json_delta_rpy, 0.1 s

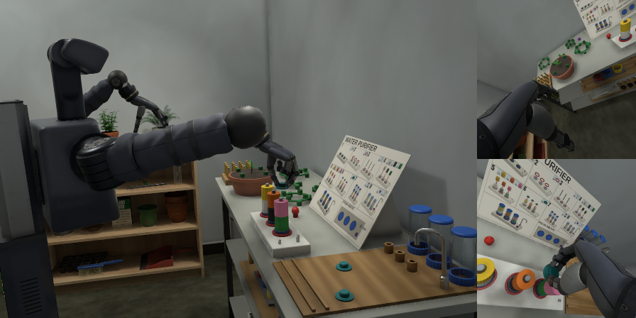R 587 -213 179, 0 0 -100, 79 -61 0, 15, tips 15 31 124, 24 61 125, 6 61 125, -10 43 56, -22 41 51. L 404 378 313, 0 0 -100, -98 18 0, 96, tips 15 12 123, 21 -106 124, 4 -106 125, -13 -107 122, -28 -104 102. Base. Camera -161 -1180 502, 51 83 -20, 84 -53 -5

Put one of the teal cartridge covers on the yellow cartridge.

{"right": {"position": {"x": 6.3, "y": 24.1, "z": 1.6}, "grip": 0.00}}
